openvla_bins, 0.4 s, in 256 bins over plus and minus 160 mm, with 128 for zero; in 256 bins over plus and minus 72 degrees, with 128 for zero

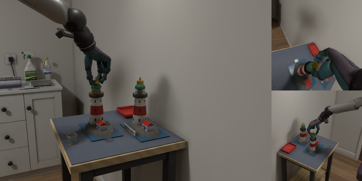R -150 -38 904, -2 98 21, 54 -17 83, 31, tips 15 24 124, 23 70 125, 6 70 126, -10 41 65, -22 39 60. Base. Camera 346, 1 -98 -22

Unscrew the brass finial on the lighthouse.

128 128 129 128 178 139 82 128 128 128 128 128 128 128 128 128 128 128 128 128 128 128 128 128 128
